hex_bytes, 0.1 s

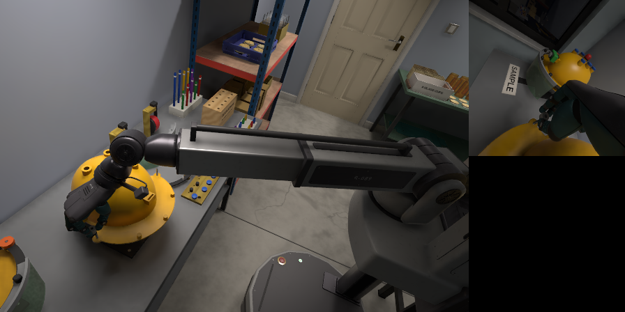R -232 583 349, 0 100 1, -78 0 -62, 9, tips 15 35 122, 24 58 122, 6 60 122, -8 28 64, -17 31 57. Base. Camera 782, 12 65 75, 98 -18 0

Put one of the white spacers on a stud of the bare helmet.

8027E4800800800800FFF800800800800800800800800800800800800800800800800800800
